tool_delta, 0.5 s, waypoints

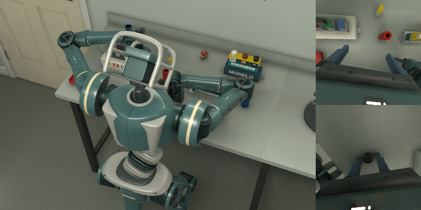R 5 1560 1262, 0 100 0, 50 0 87, 42. L -135 1394 1428, 17 95 25, 82 0 -57, 110. Base. Camera 2424, -4 77 64, 100 5 0

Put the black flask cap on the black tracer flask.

R500500501500500500480 L500500500 B500500500
